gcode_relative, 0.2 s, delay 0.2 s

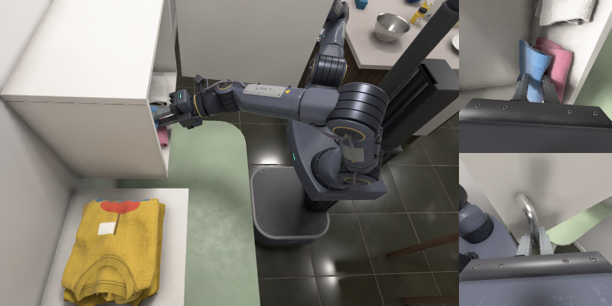R 227 -169 1171, 43 70 -57, 85 -53 0, 12. L 670 95 1151, 92 8 -39, -39 -3 -92, 24. Base. Camera 532 553 1735, -10 -51 -85, -100 5 9

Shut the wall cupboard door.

T1 G91 G1 X0.0 Y0.0 Z0.0 A0.0 B0.0 C0.0 S0.0
T2 G91 G1 X0.0 Y-0.1 Z1.3 A0.0 B0.0 C0.0 S28.5
